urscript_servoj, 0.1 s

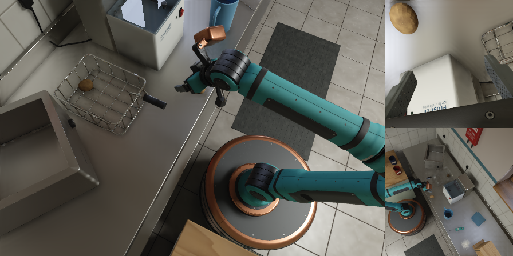R joints 50 -29 119 -10 54 16, 312 -349 1043, 26 -53 -80, 89 45 0, 90. Camera 497 93 1744, -18 -36 -92, -94 33 6
servoj([0.8775, -0.5071, 2.0847, -0.1681, 0.9473, 0.2846])
rq_move(45)

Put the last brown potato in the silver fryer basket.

servoj([0.9490, -0.6092, 2.1905, -0.1583, 0.9236, 0.2654])
